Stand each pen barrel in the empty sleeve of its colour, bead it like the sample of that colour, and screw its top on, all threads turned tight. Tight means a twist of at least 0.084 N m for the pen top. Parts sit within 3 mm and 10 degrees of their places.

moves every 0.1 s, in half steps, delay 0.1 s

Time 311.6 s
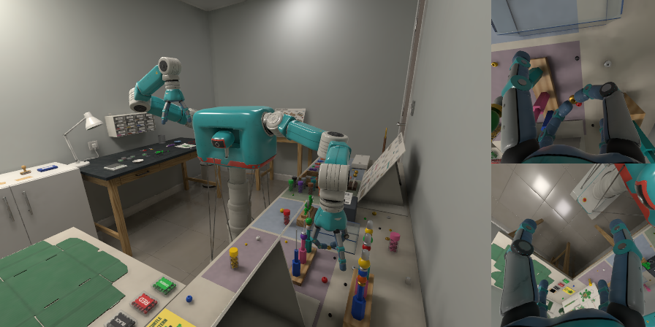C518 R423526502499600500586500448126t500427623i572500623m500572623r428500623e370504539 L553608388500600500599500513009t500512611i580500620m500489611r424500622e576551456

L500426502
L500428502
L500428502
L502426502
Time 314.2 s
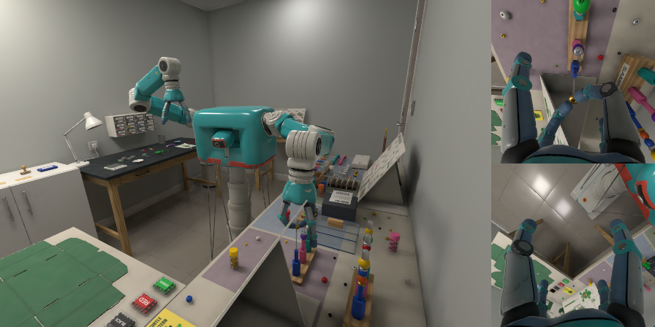C518 R423526502500600500586500448126t500427623i572500623m500572623r428500623e370504539 L528587378494600493595508531009t500512611i578500621m500489611r425500622e560544448

L500518502
L500524502
L502530502
L502532500
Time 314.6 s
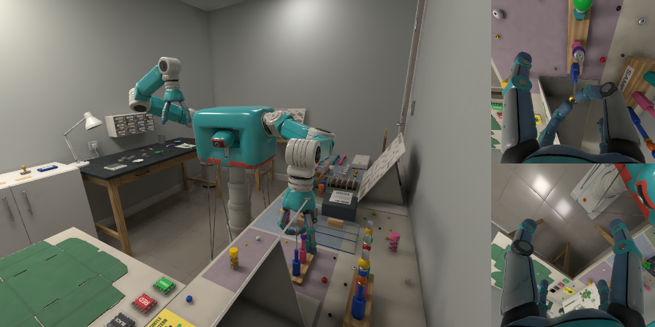C518 R423526502500600500586500448126t500427623i572500623m500572623r428500623e370504539 L528592379494600493595508531009t500512611i578500621m500489611r425500622e561546448

L502532502
L502532502
L502530502
L500524502
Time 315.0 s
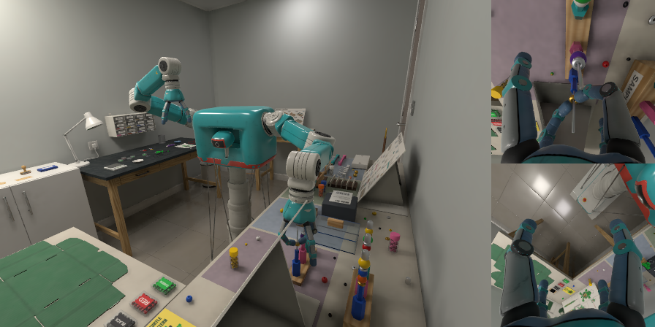C518 R423526502499600500586500448126t500427623i572500623m500572623r428500623e370504539 L528600379494600493595508530009t500512611i578500621m500489611r425500622e561550449

L500512502
hold
hold
Lt500497497i499500500m500504497
